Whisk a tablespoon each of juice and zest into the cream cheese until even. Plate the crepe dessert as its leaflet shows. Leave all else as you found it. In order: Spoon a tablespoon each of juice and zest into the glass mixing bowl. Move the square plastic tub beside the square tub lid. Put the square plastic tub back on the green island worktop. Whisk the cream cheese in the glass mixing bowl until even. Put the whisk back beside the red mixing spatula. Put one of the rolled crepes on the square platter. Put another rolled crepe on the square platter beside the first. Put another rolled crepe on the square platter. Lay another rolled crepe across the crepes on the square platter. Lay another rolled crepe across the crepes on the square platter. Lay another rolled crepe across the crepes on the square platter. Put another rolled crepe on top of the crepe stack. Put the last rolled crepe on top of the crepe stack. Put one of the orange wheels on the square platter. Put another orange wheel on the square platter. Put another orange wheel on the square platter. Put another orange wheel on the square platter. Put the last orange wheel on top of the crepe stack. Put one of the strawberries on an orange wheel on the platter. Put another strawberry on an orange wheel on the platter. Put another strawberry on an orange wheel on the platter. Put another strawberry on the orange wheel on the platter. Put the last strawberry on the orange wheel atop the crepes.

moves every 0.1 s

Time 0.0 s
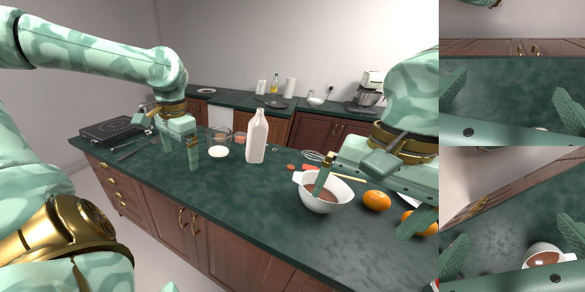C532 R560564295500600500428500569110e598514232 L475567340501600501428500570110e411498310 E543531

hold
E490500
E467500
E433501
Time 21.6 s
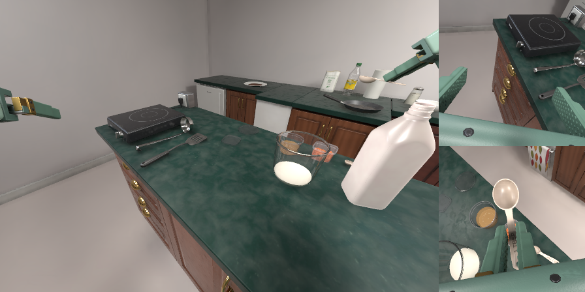C532 R625521372480573565597506524012e619519277 L405530325471547584595500532110e385491217 E492532

B506507495
B509511492
B512516488
B515519485
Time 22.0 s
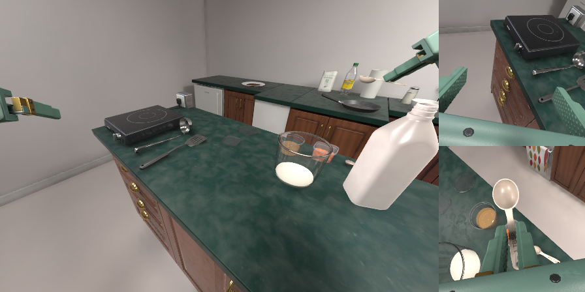C532 R625521372479573565597506524012e619519277 L405530325471547584595500532110e385491217 E492532

B518522483
B521525481
B523528478
B525530476
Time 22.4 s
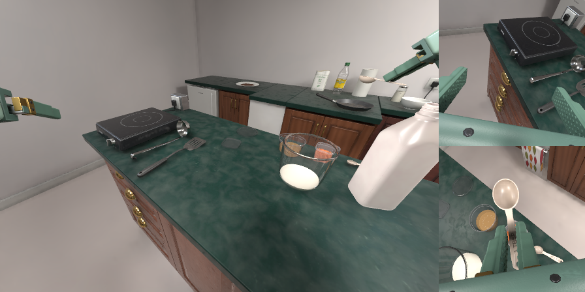C532 R625521372479573565597506524012e619519277 L405530325471547584595500532110e385491217 E492532

B527532475
B528534474
B529535473
B529536472
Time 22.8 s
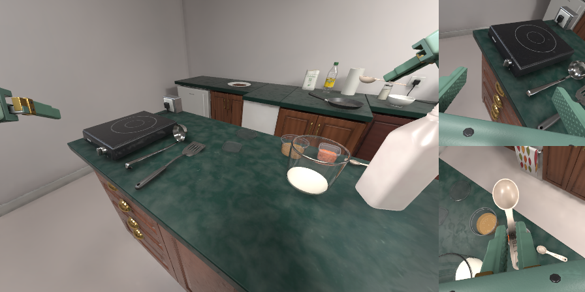C532 R625521372480573565597506524012e619519277 L405530325471547584595500532110e385491217 E492532

B530536472
B530536472
B530535473
B528534474
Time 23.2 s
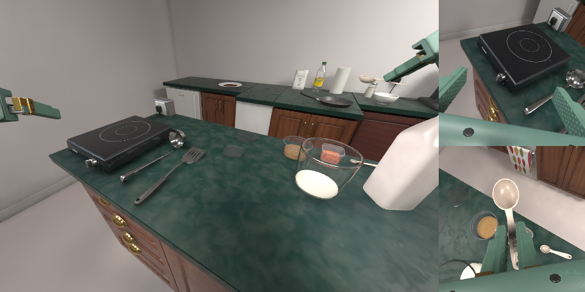C532 R625521372480573565597506524012e619519276 L405530325471547584595500532110e385491217 E492532

B527533474
B526531475
B524529477
B521526480
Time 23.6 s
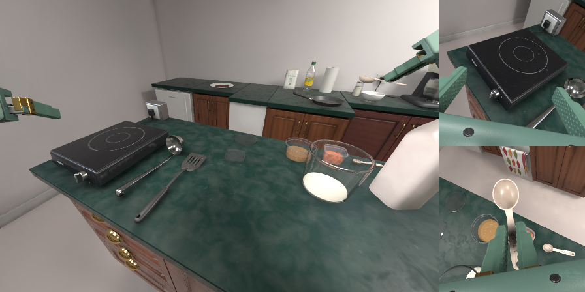C532 R625521372480573565597506524012e619519276 L405530325471547584595500532110e385491217 E492532

B519524482
B517521485
B514516488
B510512490
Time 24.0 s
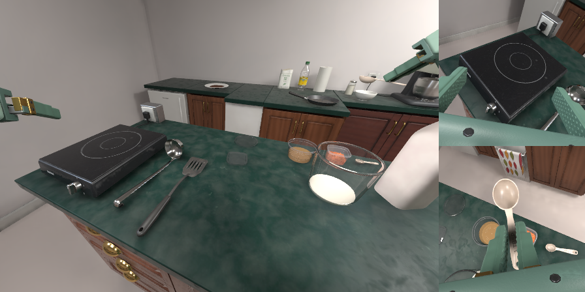C532 R625521372480573565597506524012e620519276 L405530325471547584595500532110e385491217 E492532

B507509492
B504505496
hold
hold
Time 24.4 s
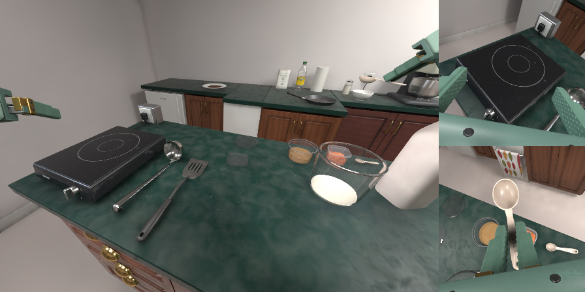C532 R625521372480573565597506524012e619519277 L405530325471547584595500532110e385491217 E492532

hold
hold
hold
hold
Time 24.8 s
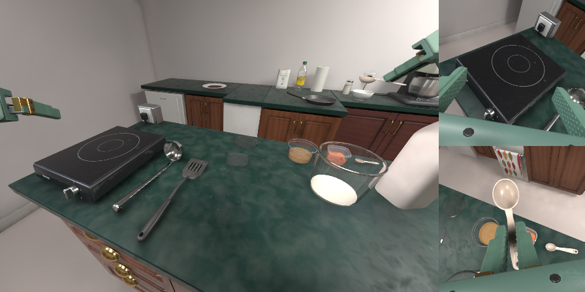C532 R625521372480573565597506524012e619519277 L405530325471547584595500532110e385491217 E492532

hold
R492504501498508500500
R482509503496516501500
R471514504495525501500
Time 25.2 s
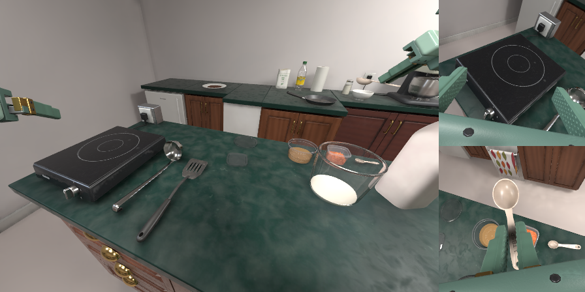C532 R623522372484574565598507516012e620520276 L405530325471547584595500532110e385491217 E492532

R464518504493532502500
R461521504492536502500
R461524504492536502500
R460530503492536502500
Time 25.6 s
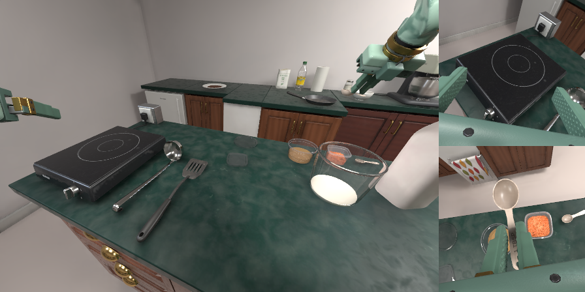C532 R606531375514581557593509465012e616518280 L405530325471547584595500532110e385491217 E492532

R460536502492535502500
R460542502493533502500
R461546501493531502500
R462548500493531502500
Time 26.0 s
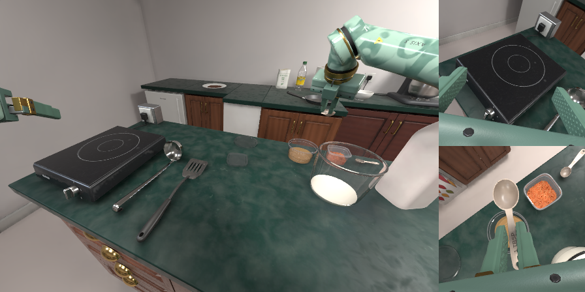C532 R590549376534587536566505425012e602518292 L405530325471547584595500532110e385491217 E492532

R462547500493530502500
R468539499494525501500
R476529499496519501500
R488515499498510501500
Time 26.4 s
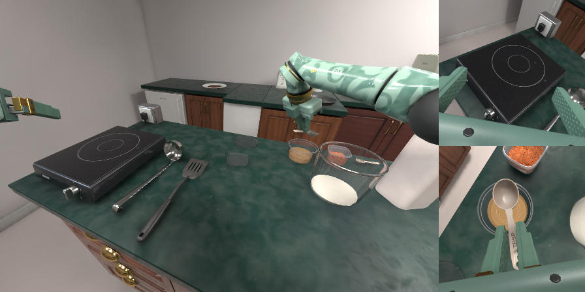C532 R577565376542590514535499406012e585523303 L405530324471547584595500532110e385491217 E492532

R496505499
R500499499500501500500
hold
hold
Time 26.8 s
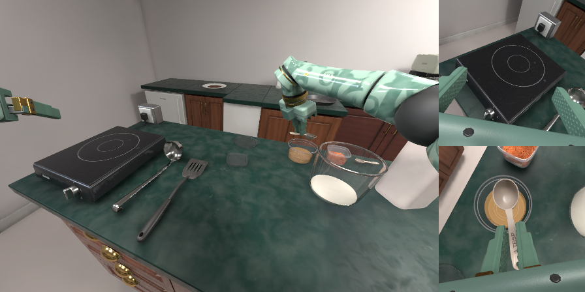C532 R575567376542590512531498405012e583524304 L405530325471547584595500532110e385491217 E492532

R503510504499499505500
R506520508497499510500
R508527511496500513500
R506527511496500512500
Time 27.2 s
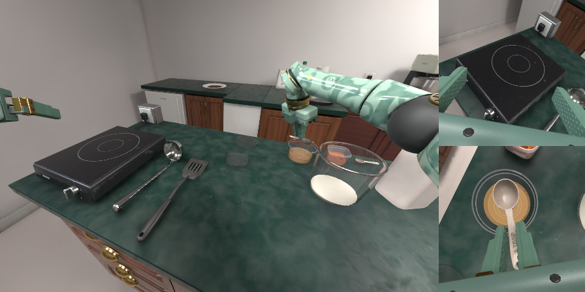C532 R577572379533594510532498405012e583529306 L405530325471547584595500532110e385491217 E492532

R504523507497499510500
R503519503498499507500
R502516501498500505500
R502515500498500504500
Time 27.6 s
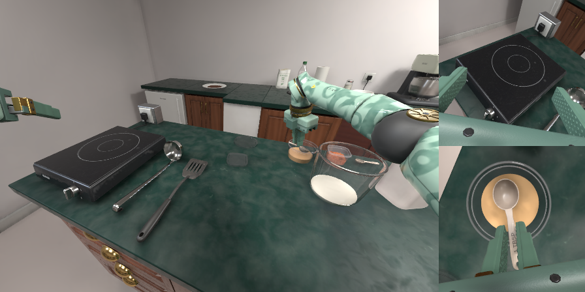C532 R579583381520598505533498406012e581535307 L405530325471547584595500532110e385491217 E492532

R500509500
hold
R500500499
hold
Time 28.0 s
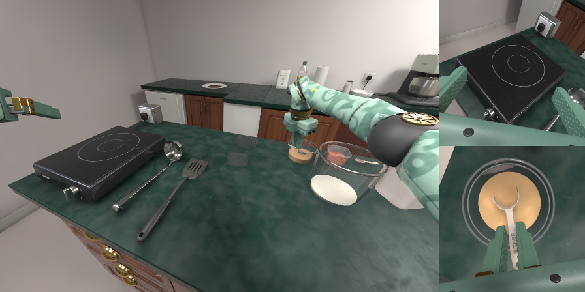C532 R579585381518598504533498406012e581536308 L405530325471547584595500532110e385491217 E492532

hold
R500499499501500498500
R498494499506500484500
R495488498511500470500
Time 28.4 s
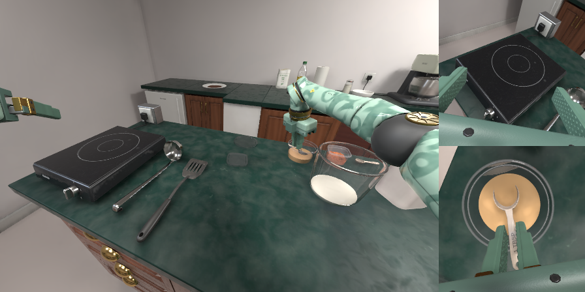C532 R579585381526596507533498406012e582535307 L405530325471547584595500532110e385491217 E492532

R493484497514500464500
R495483497510500473500
R498482498506500484500
R498478498
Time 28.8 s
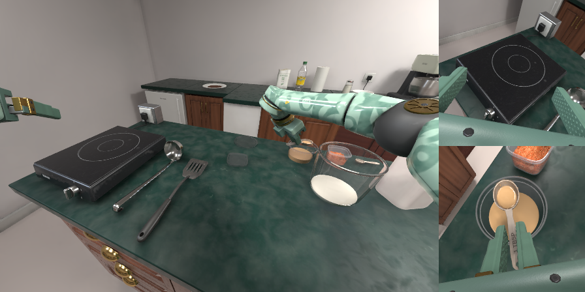C532 R577578381560577520532499405012e580529307 L405530325471547584595500532110e385491217 E492532

R496473495500500498500
R495468487
R496466478500498500500
R498463467500497500500
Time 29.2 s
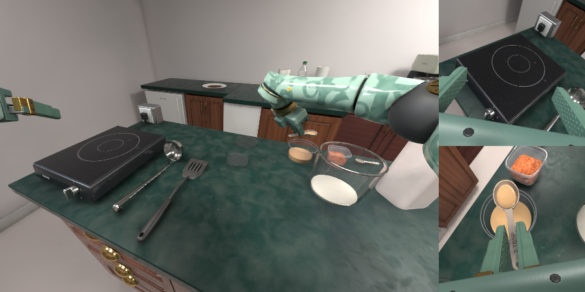C532 R575566376562576521534499406012e582521303 L405530325471547584595500532110e385491217 E492532

R500462459499497501500
R500462454499496501500
R499465452499496500500
R499471449499496500500
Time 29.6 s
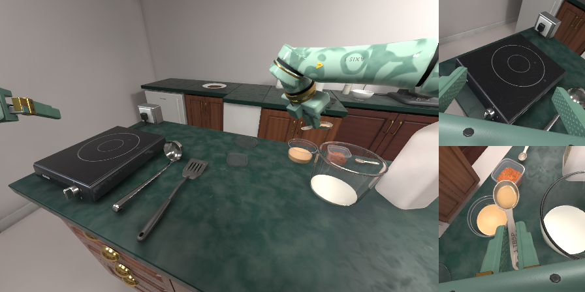C532 R574552361560576525539500408012e593508293 L405530325471547584595500532110e385491217 E492532

R499478447499495500500
R499490446499495500500
R499501449499496500500
R499508460499497500500
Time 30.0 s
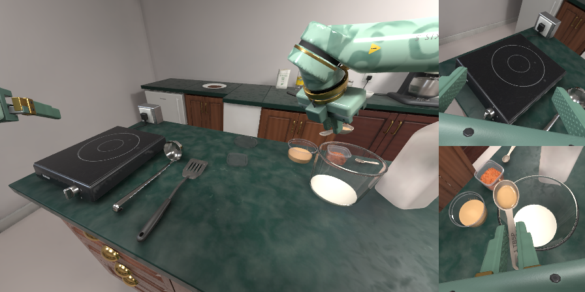C532 R573545337558575530546500411012e603502282 L405530325471547584595500532110e385492217 E492532

R500508473499498501500
R500505486
R500502495499500500500
hold
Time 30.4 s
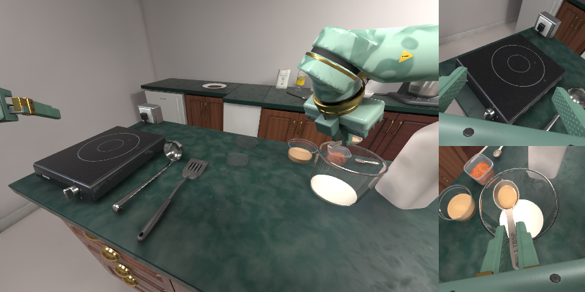C532 R573548330557576530548499412012e606503279 L405530325471547584595500532110e385491217 E492532

hold
hold
hold
hold
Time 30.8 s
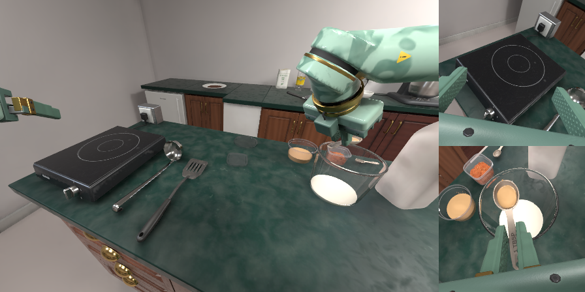C532 R573548330558576530548499412012e606503279 L405530325471547584595500532110e385491217 E492532

hold
hold
R502500498497500507500
R503500498494500515500
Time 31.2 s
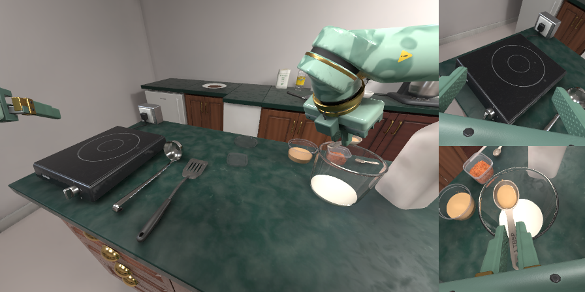C532 R573548330557576530548499412012e607504279 L405530325471547584595500532110e385491217 E492532

R506500498491501522500
R507500498489502527500
R507500498488502529500
R508500500488501529500
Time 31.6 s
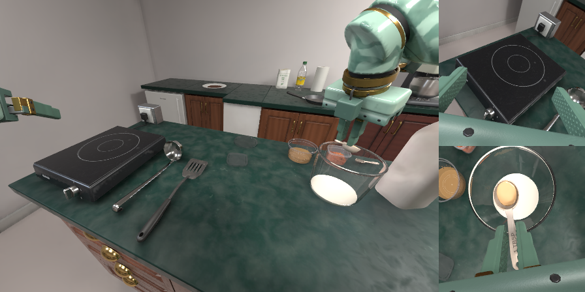C532 R576548329523596515546503411012e617513275 L405530325471547584595500532110e385491217 E492532

R509500502488501529500
R511500504487501529500
R511499504487500529500
R511498505488500528500
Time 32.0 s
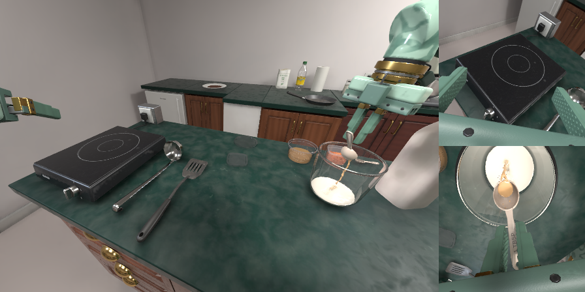C532 R580548330482598498543506410012e623522273 L405530325471547584595500532110e385492217 E492532

R510498504490500524500
R508498503492500518500
R504498501496500510500
R500499500499501502500
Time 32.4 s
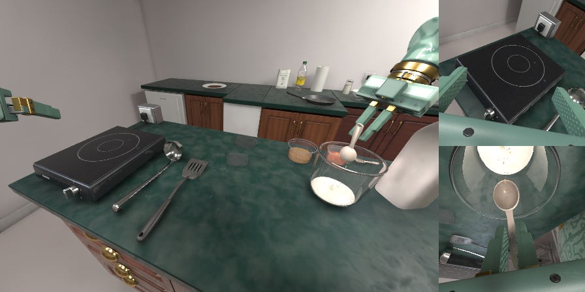C532 R583547332455589487541507409012e624526273 L405530325471547584595500532110e385491217 E492532

R497498498503501493500
R494496497506500485500
R491494495510499477500
R488491494513499471500
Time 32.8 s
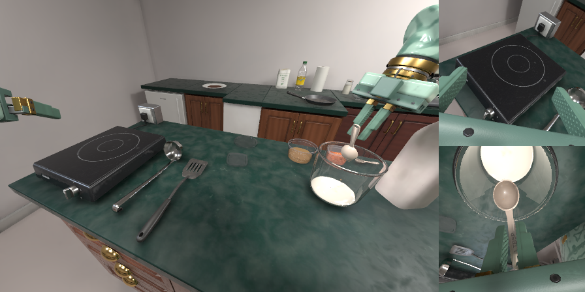C532 R581546331473596494542506410012e623523273 L405530325471547584595500532110e385491217 E492532

R488489494514500468500
R489488494514500469500
R491490496512500474500
R493492496509500481500
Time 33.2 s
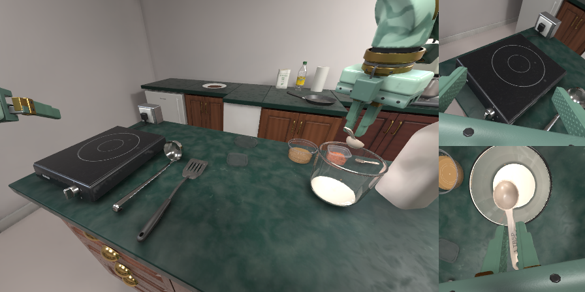C532 R577542329516598513545505411012e618512274 L405530325471547584595500532110e385491217 E492532

R496495498504500490500
hold
hold
R500500499500500500500
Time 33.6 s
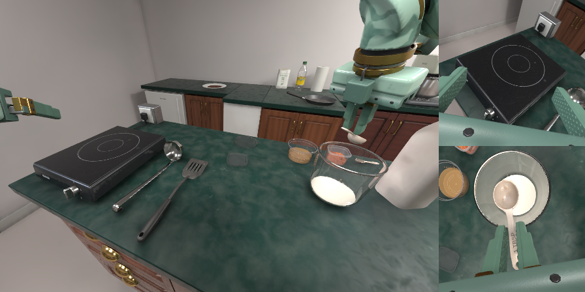C532 R575541328525595517545504411012e615509274 L405530325471547584595500532110e385491217 E492532

R500500499
hold
hold
hold
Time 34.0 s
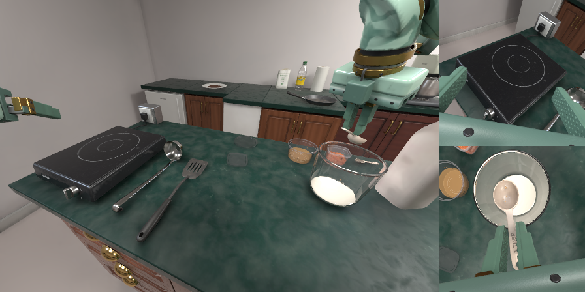C532 R575541328525595517545504411012e615509274 L405530325471547584595500532110e385491217 E492532

hold
hold
hold
hold
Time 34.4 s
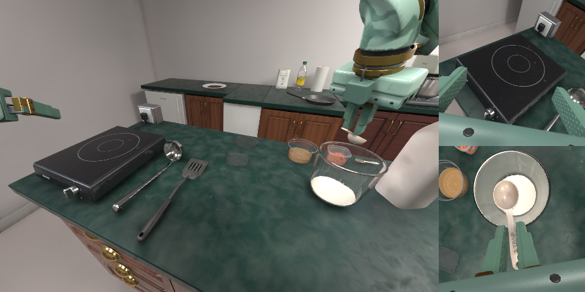C532 R575541328525595517545504411012e615509274 L405530325471547584595500532110e385491217 E492532

hold
hold
hold
hold
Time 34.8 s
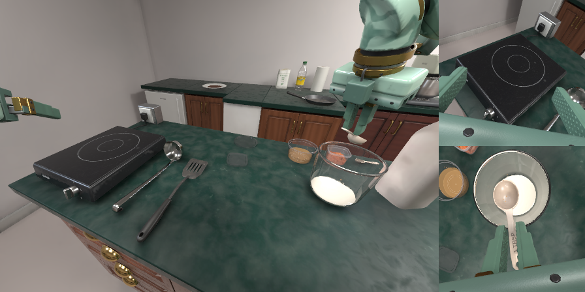C532 R575541328525595517545504411012e615509274 L405530325471547584595500532110e385491217 E492532

hold
hold
hold
hold
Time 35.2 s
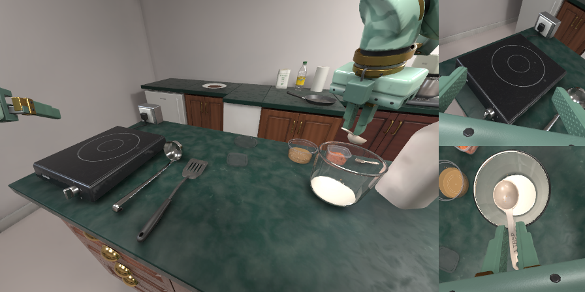C532 R575541328525595517545504411012e615509274 L405530325471547584595500532110e385491217 E492532

hold
R500500511500501499500
R500501524501502497500
R499504540501504495500
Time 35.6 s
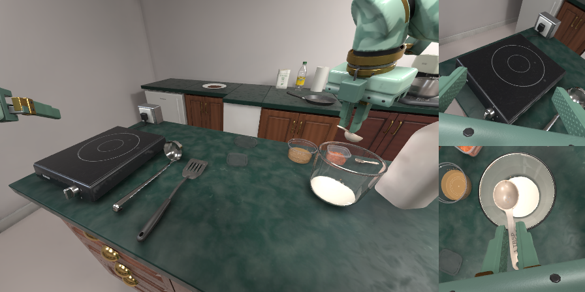C532 R575541333527595516544503410012e612509277 L405530325471547584595500532110e385491217 E492532

R499506549502505494500
R499512554502505494500
R499518554503505494500
R500525551503505494500
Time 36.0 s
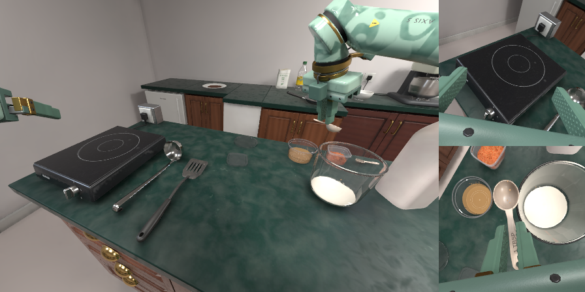C532 R575546354536592515537501407012e600509289 L405530324471547584595500532110e385491217 E492532

R500531548502504494500
R500536543502503495500
R499538539502503495500
R500532530502503496500
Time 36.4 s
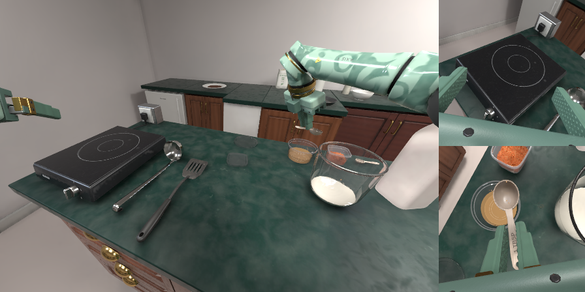C532 R575560372543589514531499405012e586518301 L405530324471547584595500532110e385491217 E492532

R500523522502502497500
R500513511
hold
hold
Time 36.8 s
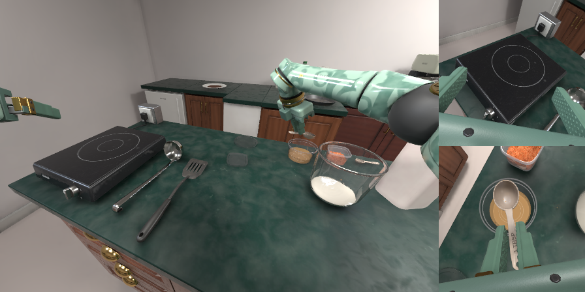C532 R575567378546588514530500404012e581523304 L405530325471547584595500532110e385491217 E492532

R500499500
hold
hold
hold
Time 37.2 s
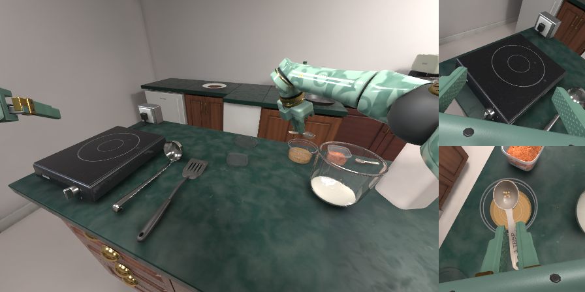C532 R575567378546588514530500405012e581523305 L405530325471547584595500532110e385491217 E492532

hold
hold
R503510502498500505500
R506520504496499510500
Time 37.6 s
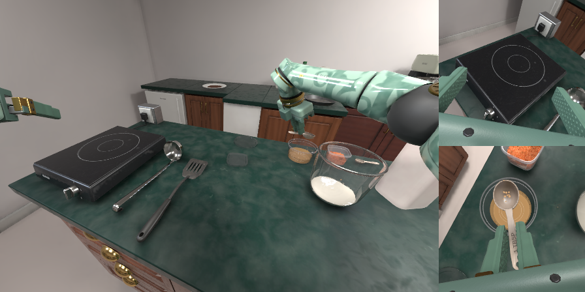C532 R575568379544589514530500405012e581524305 L405530325471547584595500532110e385491217 E492532

R509527506494499513500
R508527506494499514500
R505523504496499511500
R502518501498499507500
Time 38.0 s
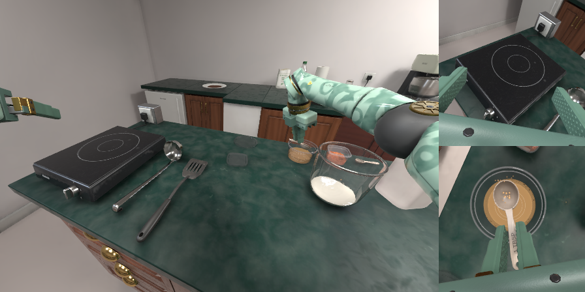C532 R578579381526596507531498405012e581532307 L405530324471547584595500532110e385491217 E492532

R501516500499500505500
R501515500499500504500
R502509500
R501503499500500501500
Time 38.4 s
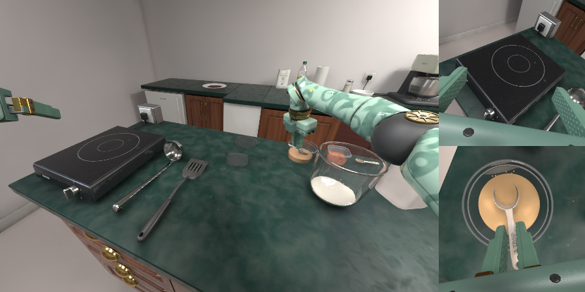C532 R579585381521598505532498405012e582535307 L405530325471547584595500532110e385491217 E492532

hold
hold
hold
R500498500501500497500
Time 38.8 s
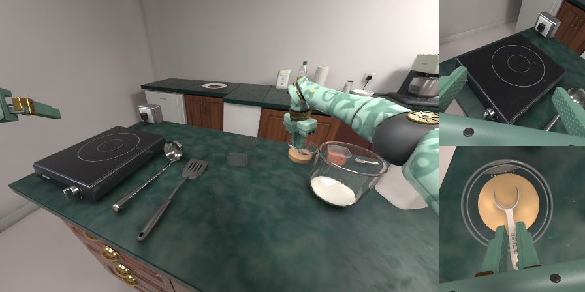C532 R579585381521598505532499405012e582535307 L405530325471547584595500532110e385491217 E492532

R497493499506500481500
R493486497512500464500
R492482496513500463500
R495482498510500475500
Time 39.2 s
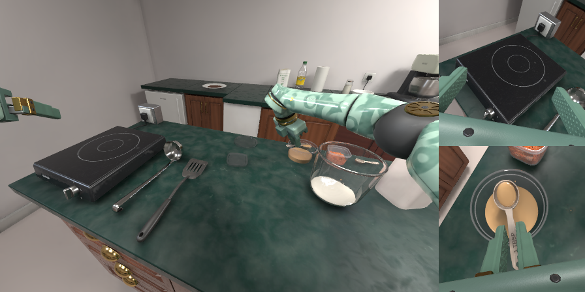C532 R577581380556581517531499405012e580531307 L405530325471547584595500532110e385491217 E492532

R498481499505500488500
R497476498
R495468494
R496462489499499500500
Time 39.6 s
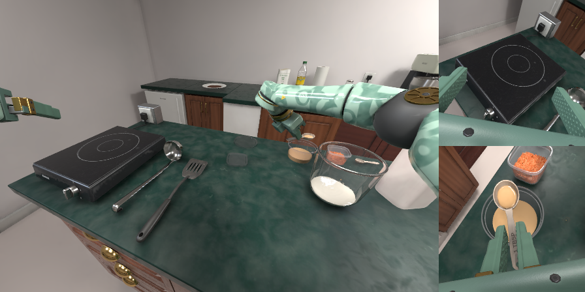C532 R575571379564574521531499405012e577525306 L405530325471547584595500532110e385491217 E492532

R498458481499498500500
R499455471500498500500
R500460460500497500500
R499471450499496500500
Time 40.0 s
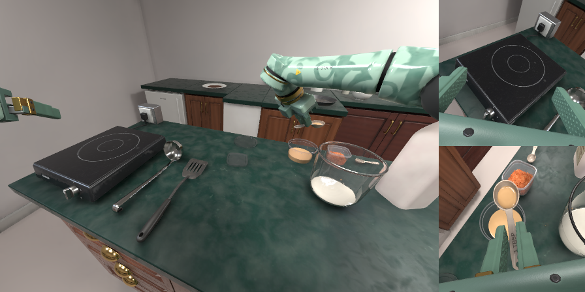C532 R574554369564574523535500406012e584511298 L405530325471547584595500532110e385491217 E492532

R499482444499495500500
R500489441499495500500
R500493441499495500500
R499496443499495501500
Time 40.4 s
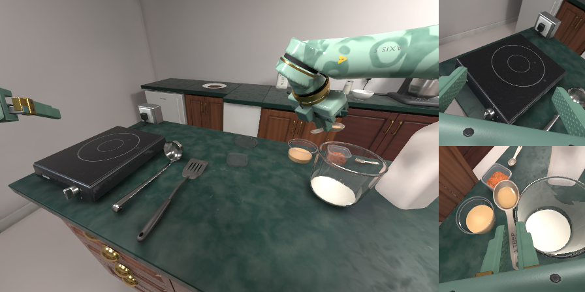C532 R574548345562573529542500409012e598503286 L405530325471547584595500532110e385492217 E492532

R499498450499496501500
R500500462499497500500
R500500476
R499500489
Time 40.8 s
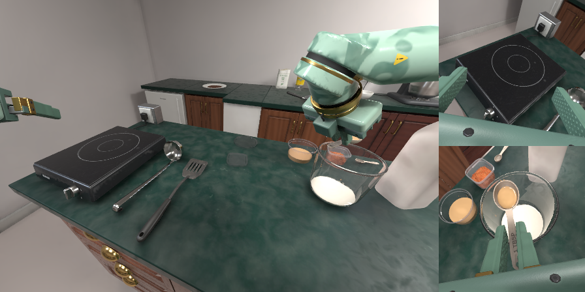C532 R573547329560574532547499412012e605501278 L405530325471547584595500532110e385492217 E492532

hold
hold
hold
hold
